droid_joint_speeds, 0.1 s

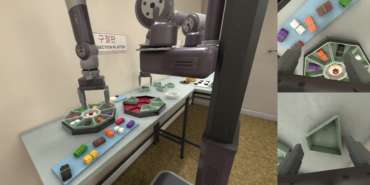R joints 19 71 11 72 0 25 39, 501 -338 62, 1 0 -100, 85 53 1, 91. L joints 23 35 29 121 2 -5 -71, 301 293 150, 0 0 -100, 72 70 0, 91. Torso joints 904. Base. Camera -167 553 372, 61 -72 -33, -77 -63 -4

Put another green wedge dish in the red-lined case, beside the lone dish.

[0.02, 0.03, -0.01, -0.04, 0.00, 0.02, -0.02, 0.04, -0.01, 0.00, 0.00, 0.00, 0.01, 0.00, -0.01, 0.04, 0.000, 0.000, 0.000, 0.00]
